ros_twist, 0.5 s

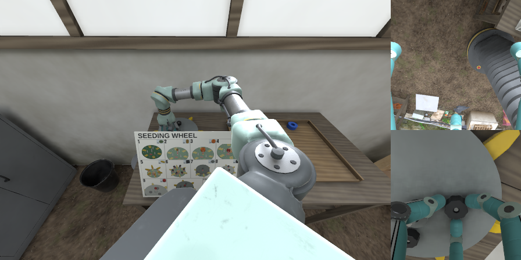R 527 -362 886, 0 0 -100, 85 53 0, 33, tips 0 -24 146, 21 11 146, -22 13 147. L 496 189 1209, 0 0 -100, 0 -100 0, 142, tips 0 82 147, 71 -41 147, -71 -41 147. Base. Head -50 46. Camera 79 -63 1443, 44 -53 -72, -77 -64 0

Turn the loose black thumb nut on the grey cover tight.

right_twist: {linear: {x: 0.001, y: 0.000, z: 0.007}, angular: {x: 0.00, y: 0.00, z: 1.55}}
right_gripper: {position: 0.033}
right_thumb: {thumb_x: 0.000, thumb_y: 0.000, thumb_z: 0.000}
right_index: {index_x: 0.004, index_y: 0.003, index_z: 0.001}
right_middle: {middle_x: 0.000, middle_y: 0.000, middle_z: 0.000}
left_twist: {linear: {x: 0.000, y: 0.000, z: 0.000}, angular: {x: 0.00, y: 0.00, z: 0.00}}
left_gripper: {position: 0.142}
left_thumb: {thumb_x: 0.000, thumb_y: 0.000, thumb_z: 0.000}
left_index: {index_x: 0.000, index_y: 0.000, index_z: 0.000}
left_middle: {middle_x: 0.000, middle_y: 0.000, middle_z: 0.000}
cmd_vel: {linear: {x: 0.000, y: 0.000}, angular: {z: 0.000}}
head: {pan: 0.00, tilt: 0.00}
